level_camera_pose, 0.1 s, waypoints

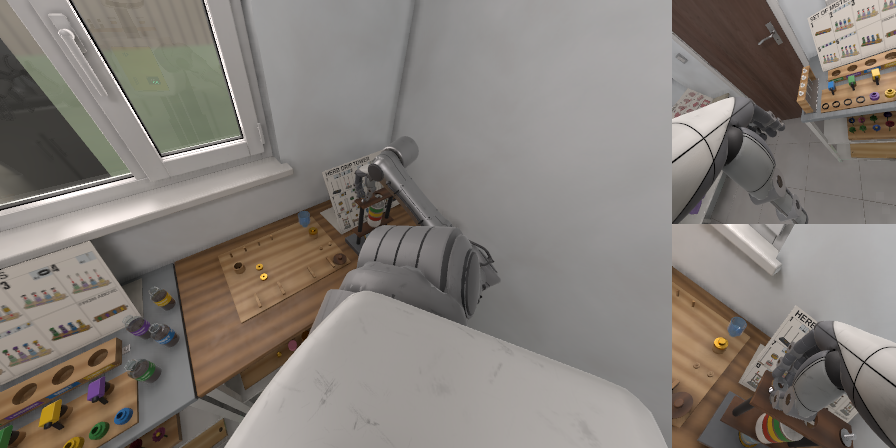R 100 487 651, 0 100 3, -55 -2 83, 14, tips 16 34 133, 26 64 135, 6 64 135, -11 47 60. L -572 402 -387, 0 100 0, 91 0 -41, 104, tips 9 10 133, 25 -112 135, 6 -113 135, -11 -113 131. Base. Head -66 44. Camera 774, 0 70 72, 100 0 0
R525622413500600503445498583014t500500500i500500500m500500500r500500500 L357600153500600500591500459104t500500500i500500500m500500500r500500500 B500500500 E500500

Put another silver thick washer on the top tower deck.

R525623413500600503445498583000t499517495i498489496m499492496 L357601153500600500591500460104 B500501500 E503500
